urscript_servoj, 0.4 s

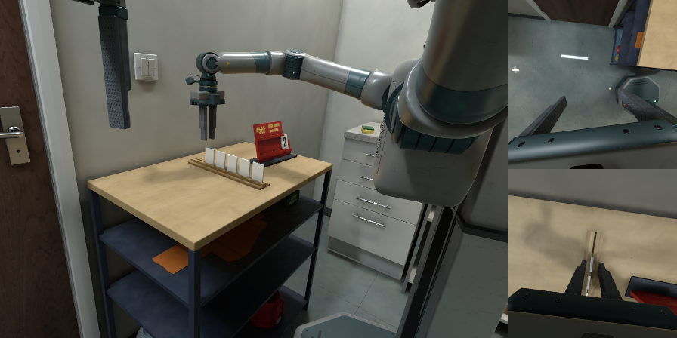R joints 103 22 -103 74 -76 86 -115, 713 -129 123, -1 0 -100, -26 -97 1, 29. L joints -2 115 14 96 117 -97 12, 446 586 304, 0 0 -100, 0 -100 0, 128. Torso joints 645. Base. Camera 173 766 369, 34 -88 -33, -92 -38 7
servoj([1.7915, 0.3803, -1.7961, 1.2908, -1.3308, 1.4978, -1.9985]) # right
rq_move(197) # right
servoj([-0.0431, 2.0141, 0.2424, 1.6836, 2.0356, -1.6950, 0.2066]) # left
rq_move(0) # left
set_torso([0.645])
set_base([0.000, 0.000, 0.0000])

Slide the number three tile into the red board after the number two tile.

servoj([1.7712, 0.3797, -1.8012, 1.2952, -1.3521, 1.4714, -1.9945]) # right
servoj([-0.0434, 2.0136, 0.2423, 1.6826, 2.0359, -1.6950, 0.2058]) # left
set_base([0.000, 0.000, 0.0005])
